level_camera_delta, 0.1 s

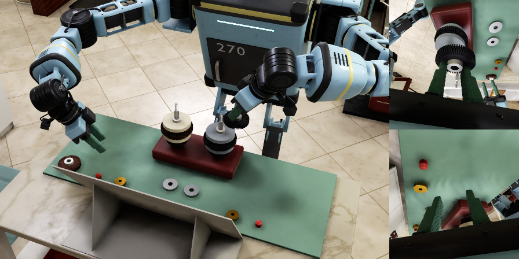R -265 859 955, 49 86 10, -18 -1 98, 40. L 109 721 915, -37 86 34, -69 -1 -72, 24. Camera 1819, 0 65 76, 100 0 0

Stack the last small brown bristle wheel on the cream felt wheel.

R449518502500502501500 L474499532500498500476
